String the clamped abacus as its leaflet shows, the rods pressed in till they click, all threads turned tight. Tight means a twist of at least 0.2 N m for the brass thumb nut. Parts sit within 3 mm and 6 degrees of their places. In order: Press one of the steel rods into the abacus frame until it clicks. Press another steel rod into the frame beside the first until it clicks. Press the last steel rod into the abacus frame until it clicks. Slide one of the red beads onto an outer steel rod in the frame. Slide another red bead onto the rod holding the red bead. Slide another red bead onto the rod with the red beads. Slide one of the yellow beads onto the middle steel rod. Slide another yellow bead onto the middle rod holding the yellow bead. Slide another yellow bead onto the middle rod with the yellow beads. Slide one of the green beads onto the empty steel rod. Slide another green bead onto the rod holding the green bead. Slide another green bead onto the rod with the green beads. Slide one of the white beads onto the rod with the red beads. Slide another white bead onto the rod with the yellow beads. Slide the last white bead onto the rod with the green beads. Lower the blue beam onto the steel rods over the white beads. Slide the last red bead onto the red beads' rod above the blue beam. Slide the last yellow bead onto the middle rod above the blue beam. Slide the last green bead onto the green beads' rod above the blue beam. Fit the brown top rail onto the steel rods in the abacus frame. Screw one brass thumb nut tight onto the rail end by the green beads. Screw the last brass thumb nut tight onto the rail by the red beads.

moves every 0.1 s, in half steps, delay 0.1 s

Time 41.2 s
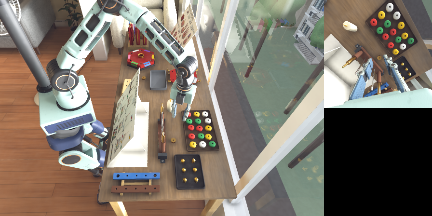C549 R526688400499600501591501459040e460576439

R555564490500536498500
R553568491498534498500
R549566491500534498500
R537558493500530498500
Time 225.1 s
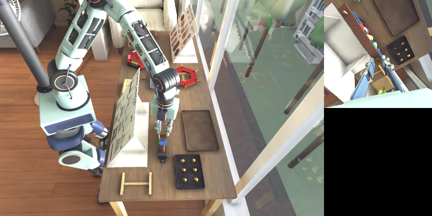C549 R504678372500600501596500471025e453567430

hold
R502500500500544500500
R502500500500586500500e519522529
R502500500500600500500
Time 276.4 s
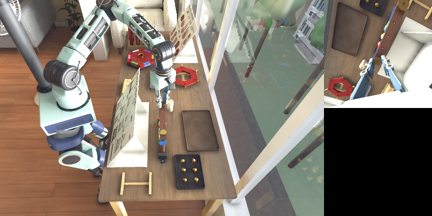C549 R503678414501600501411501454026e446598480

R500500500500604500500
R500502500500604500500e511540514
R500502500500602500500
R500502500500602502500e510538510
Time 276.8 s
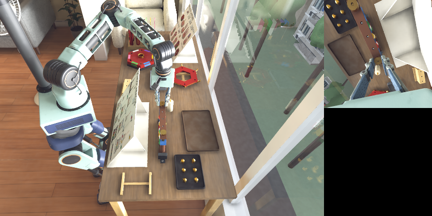C549 R503678414501600501405500531026e448606483

R500502500500602502500
R500502500500602500500e509536506
R500502500500604500500
R500502500500604502500e511534504
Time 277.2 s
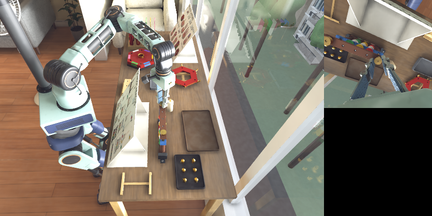C549 R503678414501600501446499584026e450612484

R500502500500604502500
R500502500500604500500e509530503
R500502500500602500500e509532503
R500502500500604500500
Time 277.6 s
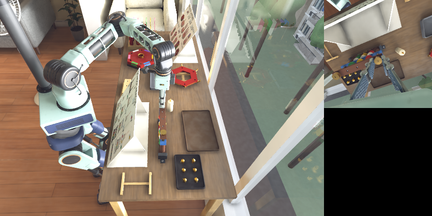C549 R503678414501600501531499595026e452621485

R500502500500594500510e506524501
R500502500500558500509
R500502500500520500500
hold
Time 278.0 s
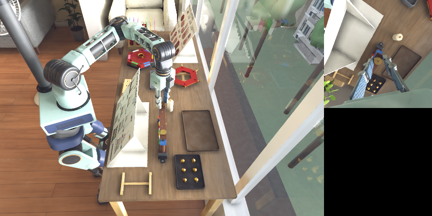C549 R503679414501600501570499571035e453624485

hold
hold
R500500500500456500500e500492498
R500500500500412500500
R500498500500396500500e494476499
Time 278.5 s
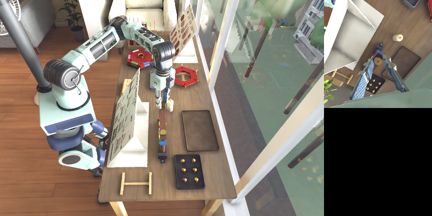C549 R503679414501600501552498585035e452621485

R500498500500396500500
R500500500500396500500e492474499
R500500500500398500500
R500500500500396500500e489468498
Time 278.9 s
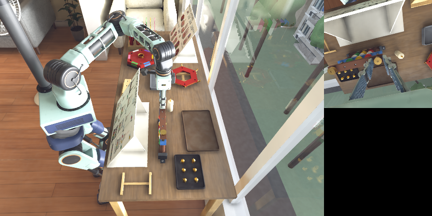C549 R503678414500600502487498599035e451617485

R500498500500398500500
R500498500500398498500e489468496
R500500500500396498500
R500500500498396500500e489468494
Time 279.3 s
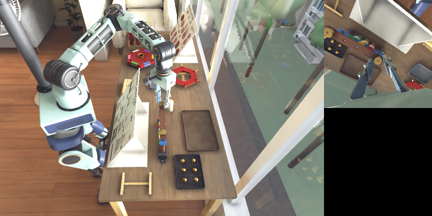C549 R503678414501600501415500552035e449607483

R500500500500398500500
R500500500500398500500e492466489
R500498500500396500500
R500500500500396500500e489464486
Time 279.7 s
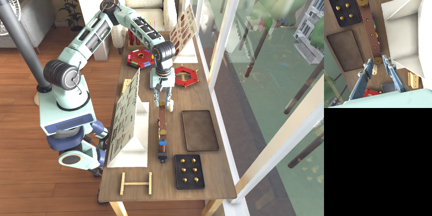C549 R503679414500600501403501477035e446599481

R500500500500396500500
R500500500500396500500e489462482
R500498500500396500500
R500498500500396498500e488460480
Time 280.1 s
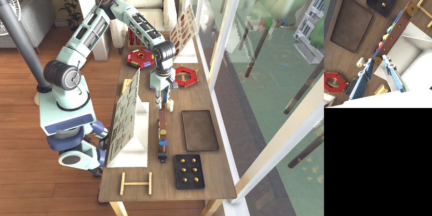C549 R503679414500600502448501415035e444591476

R500500500500396498500
R500502500498396500500
R500500500498398500500e488460470
R500498500500398500500
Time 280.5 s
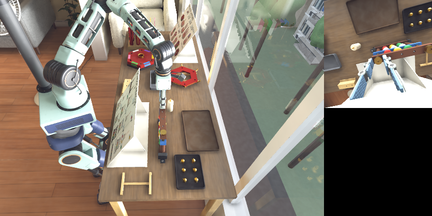C549 R503679414500600501523501403035e441581470

R500498500500404500500e490464467
R502498500500442500500
R500500502500480500500
R500500500500498500500
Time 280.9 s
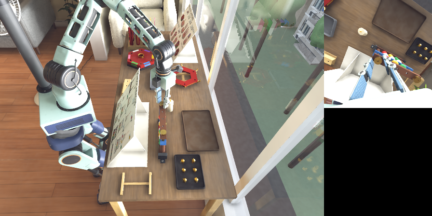C549 R503678414500600501571501430035e440576465

R500500500500500500478
hold
hold
hold
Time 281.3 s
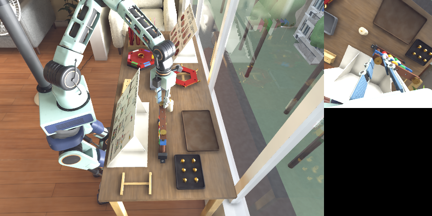C549 R503678414500600501572501430027e440576465

hold
hold
hold
hold
R500500500500542500500
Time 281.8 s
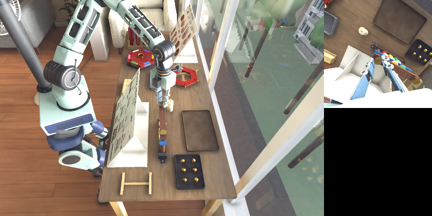C549 R503678414500600501572501430025e440576465

R500500500500586500500e510536533
R500500500500602500500
R500500500500598500500e512544534
R498500500500600500500
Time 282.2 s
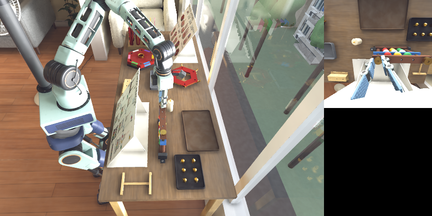C549 R503678414501600501510501400024e442584472

R498500500500602500500e511544528
R498500500500600500500
R498502500500602500500e512544522
R498502500500598502500
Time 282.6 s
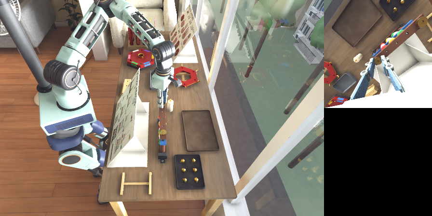C549 R503678414501600501437501422024e445594478

R498502500500600502500e513542518
R498502502500600500500
R500502502500602500500e513542514
R500502502500600500500
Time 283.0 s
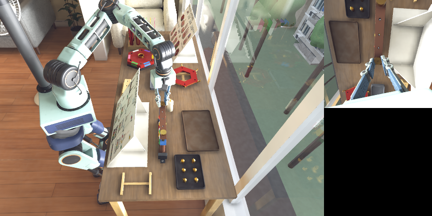C549 R503678414501600501401501487024e447602482

R500502502500600500500e512538510
R500502502500590500500
R500502502500576500500e509528505
R500502502500558500500
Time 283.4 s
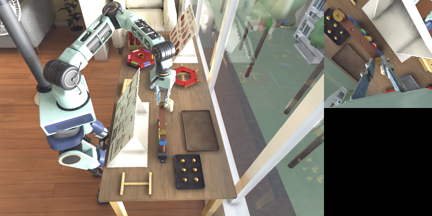C549 R503678414501600501411500546024e448608483

R500502502500540500500
R500502502502522500500
hold
hold
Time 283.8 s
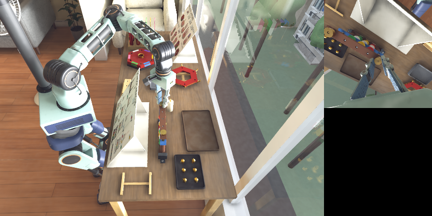C549 R503678414501600501426500568024e449611484

R500502502500518500500e502510502
R500502502500536500500
R500502502500542500500
R500502502500540500500e506512499
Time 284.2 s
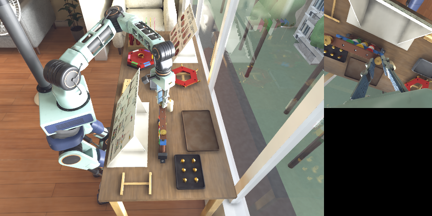C549 R503678414501600501443500582024e450613484

R500502502500524500500
hold
hold
R500502500500518500500
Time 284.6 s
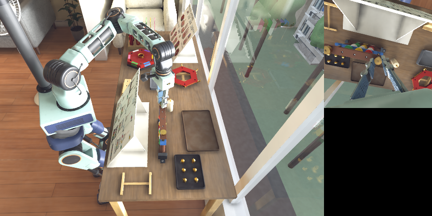C549 R503678414501600501452500588024e450614484

R500502500500536500500e504514501
R500502500500542500500
R500502500500540500500
R500502500500526500500
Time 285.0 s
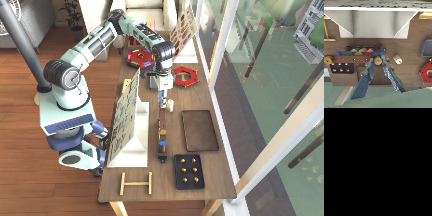C549 R503678414501600501479499598024e451616485

hold
hold
R500502500500510500500
R500502500500518500500e504510499
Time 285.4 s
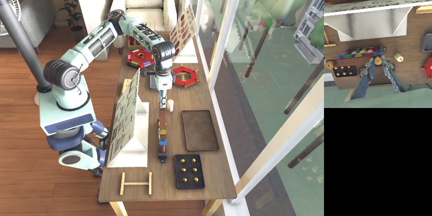C549 R503678414501600501485499599024e451617485

R500502500500514500500
hold
hold
R500502500500502500516
hold
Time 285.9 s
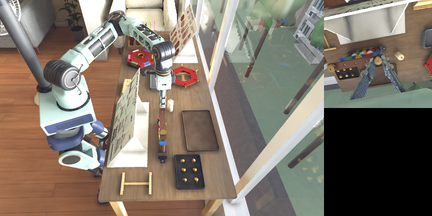C549 R503678414501600501491499600024e451618485

hold
R500500500500502500500
hold
hold
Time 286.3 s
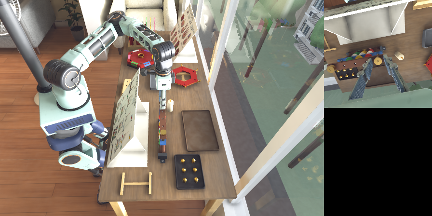C549 R503679414501600501492499600040e451618485

R500484500
R498464498500500500510
R486440500e491472497
R470424501500500500521e477452498
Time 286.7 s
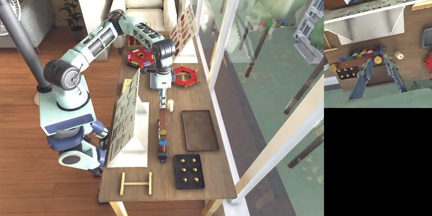C549 R503675414501600501492499600041e451616485

R449422501
R433424498500500500515e450440505
R427432499e444440504
R423438500500500502512e431432502
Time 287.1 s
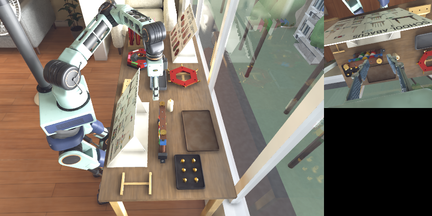C549 R491657414502600501492499600073e439601486

R418440498e429442502
R418444498e429452500
R435460499e435458497
R453472500e455472498
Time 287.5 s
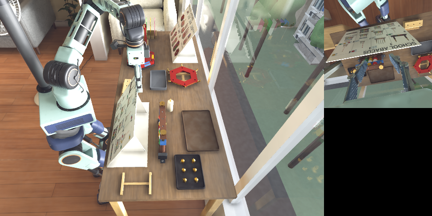C549 R475645414502600501492499600080e427592486

R475484498
R488494500
hold
hold
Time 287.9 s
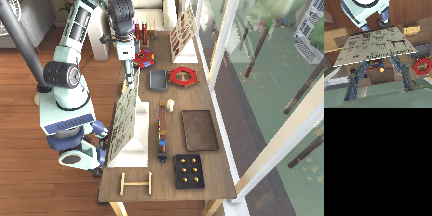C549 R468641414501600501492499600080e421588486

hold
hold
hold
hold
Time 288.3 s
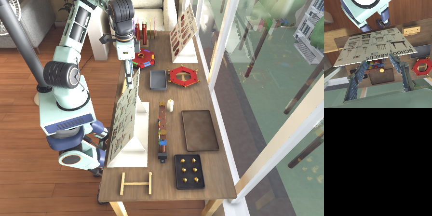C549 R468641414500600501492499600080e421588486

hold
hold
hold
hold
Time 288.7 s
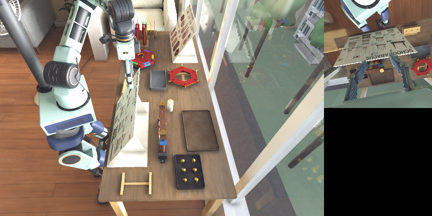C549 R468641414500600501492499600080e421588486

hold
